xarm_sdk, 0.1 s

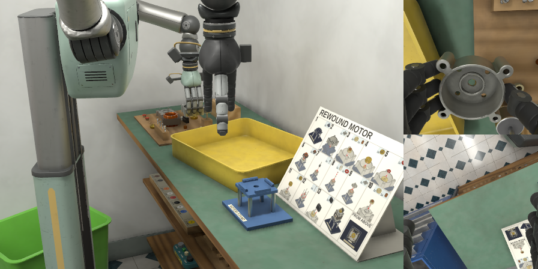R 361 -558 1228, 0 0 -100, 0 100 0, 126, tips 0 -75 145, 23 74 147, 0 74 147, -23 74 147. L 283 481 947, 0 0 -100, -24 97 0, 66, tips 0 44 145, 23 -40 147, 0 -40 146, -23 -37 147. Base. Camera 329 -1548 1528, 0 95 -32, 100 0 -3
right.set_servo_cartesian([361.4, -558.4, 1227.7, 180.0, -0.1, 180.0])
right.set_gripper_position(850)
right.move_thumb(0.0, -75.3, 145.1)
right.move_index(23.0, 73.6, 146.7)
right.move_middle(0.0, 73.6, 146.7)
right.move_ring(-23.0, 73.6, 146.7)
left.set_servo_cartesian([282.7, 481.3, 947.2, -180.0, 0.1, -166.4])
left.set_gripper_position(443)
left.move_thumb(0.0, 43.6, 144.7)
left.move_index(23.0, -39.5, 146.7)
left.move_middle(0.0, -39.7, 146.4)
left.move_ring(-23.0, -37.3, 146.7)
base.move(0.0, 0.0, 0.0)

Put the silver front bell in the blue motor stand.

right.set_servo_cartesian([362.1, -558.5, 1227.3, 179.9, -0.1, 180.0])
left.set_servo_cartesian([322.2, 434.2, 959.5, -180.0, 0.0, -165.9])
left.set_gripper_position(345)
left.move_thumb(0.0, 20.7, 141.2)
left.move_index(23.0, -25.7, 145.3)
left.move_middle(0.0, -26.1, 145.0)
left.move_ring(-23.0, -25.7, 145.3)
base.move(0.1, 0.0, 0.0)
